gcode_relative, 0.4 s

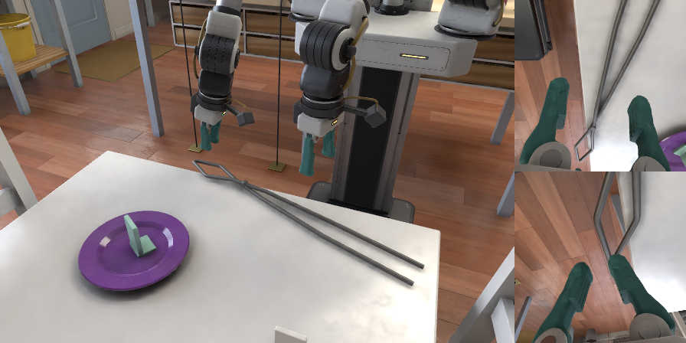R 465 -277 792, 1 -18 -98, 100 0 1, 17. L 533 -22 851, 1 2 -100, 97 -26 0, 58. Camera 1098 109 1227, -75 -33 -58, -39 92 -1

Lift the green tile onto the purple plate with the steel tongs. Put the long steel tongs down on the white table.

T1 G91 G1 X-10.1 Y-2.7 Z22.4
T2 G91 G1 X-0.4 Y0.1 Z0.2
